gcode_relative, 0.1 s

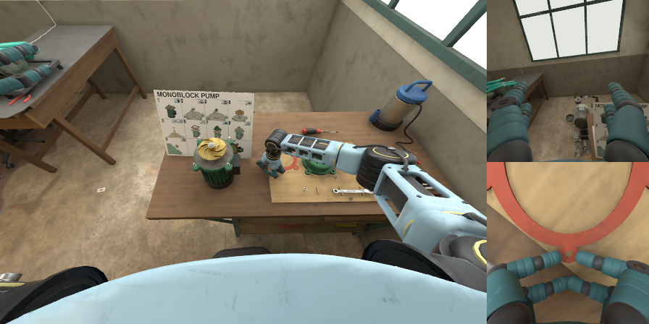R 488 -153 1, 0 0 -100, -75 -66 0, 16, tips 19 -15 109, 19 17 108, -19 5 107, -19 -5 106. L 477 426 527, 100 4 -7, 3 -99 -14, 112, tips 19 66 131, 19 -66 131, -19 -66 131, -19 66 131. Base. Camera 122 -4 675, 53 -4 -84, -8 -100 0

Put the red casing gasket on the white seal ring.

T1 G91 G1 X0.0 Y0.0 Z1.7 A0.0 B0.0 C0.0 S0.7
